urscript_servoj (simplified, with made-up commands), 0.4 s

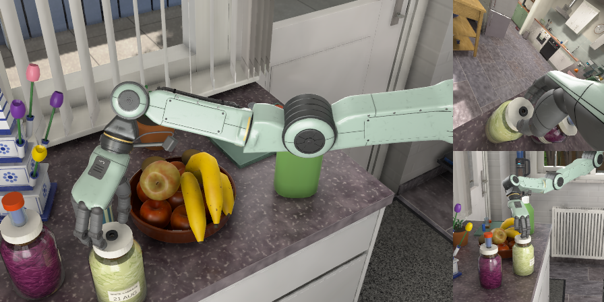R joints -59 72 32 33 -85 -60, 380 728 222, 0 1 -100, -52 85 1, 53, tips 20 20 149, 31 93 150, 8 92 150, -13 48 80. Torso joints 844. Base. Camera -345 861 993, 68 -37 -63, -46 -89 2
servoj([-1.0274, 1.2484, 0.5521, 0.5726, -1.4793, -1.0530])
rq_move(137)
set_thumb([0.020, 0.020, 0.149])
set_index([0.031, 0.093, 0.150])
set_middle([0.008, 0.092, 0.150])
set_ring([-0.013, 0.048, 0.080])
set_torso([0.844])
set_base([0.000, 0.000, 0.0000])

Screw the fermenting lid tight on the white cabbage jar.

servoj([-1.0304, 1.2057, 0.5915, 0.5565, -1.4486, -1.0070])
set_index([0.031, 0.092, 0.150])
set_ring([-0.013, 0.049, 0.080])
set_base([0.000, 0.000, -0.0001])
